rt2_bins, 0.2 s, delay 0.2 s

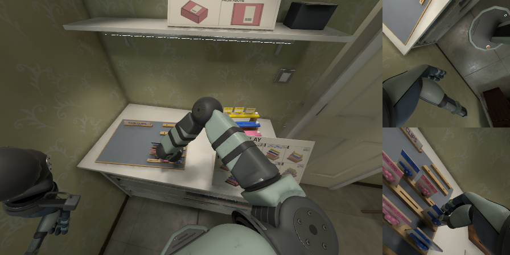R 528 -142 79, 11 -7 -99, 86 -50 13, 0, tips 12 33 104, 20 44 105, 5 44 105, -8 34 50. L 266 250 337, -71 44 -55, -62 0 79, 81, tips 13 10 103, 18 -89 104, 3 -90 105, -11 -90 102. Base. Head -26 47. Camera 127 -34 718, 61 -30 -73, -43 -90 0

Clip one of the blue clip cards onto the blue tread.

0 127 105 151 128 129 129 255 128 128 128 128 128 128 128 128 128 128 128 128 128 128 128 128 128 128 0 128 128 128 128 128 128 128 128 128 128 128 128 128 128 128 128 128
